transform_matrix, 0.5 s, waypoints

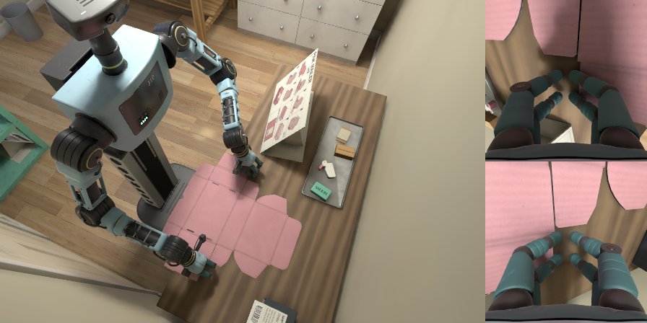R 441 -332 19, 39 0 -92, 92 1 39, 9, tips 19 -12 131, 19 13 131, -19 13 131, -19 -13 131. L 438 104 18, 38 0 -92, -92 0 -38, 8, tips 19 12 131, 19 -13 131, -19 -13 131, -19 12 130. Base. Camera 609 -398 1113, -19 43 -89, 91 41 0
right matrix: -0.007 0.922 0.386 0.441 1.000 0.006 0.004 -0.332 0.001 0.386 -0.922 0.019; gripper: 0.009; thumb: 0.019 -0.012 0.131; index: 0.019 0.013 0.131; middle: -0.019 0.013 0.131; ring: -0.019 -0.013 0.131
left matrix: 0.005 -0.923 0.385 0.438 -1.000 -0.005 0.000 0.104 0.002 -0.385 -0.923 0.018; gripper: 0.008; thumb: 0.019 0.012 0.131; index: 0.019 -0.013 0.131; middle: -0.019 -0.013 0.131; ring: -0.019 0.012 0.130
base: 0.000 0.000 0.000

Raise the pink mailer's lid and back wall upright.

right matrix: -0.005 0.925 0.380 0.446 1.000 0.007 -0.003 -0.331 -0.006 0.380 -0.925 0.058; gripper: 0.010; thumb: 0.019 -0.014 0.132; middle: -0.019 0.013 0.132; ring: -0.019 -0.014 0.132
left matrix: 0.006 -0.926 0.378 0.443 -1.000 -0.004 0.006 0.105 -0.004 -0.378 -0.926 0.055; gripper: 0.011; thumb: 0.019 0.014 0.131; ring: -0.019 0.014 0.131
